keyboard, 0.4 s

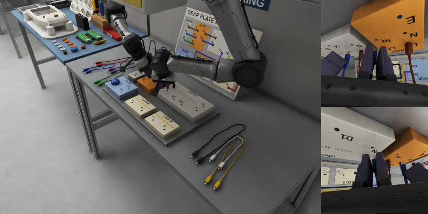R 13 618 951, 9 89 45, -98 0 20, 11. L -52 612 1032, 46 89 -1, 2 0 100, 11. Base. Camera 714, -1 62 79, 100 1 0

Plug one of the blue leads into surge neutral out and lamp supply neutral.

R> d4 f11 w3 x11 L> d7 f12 w4 x11
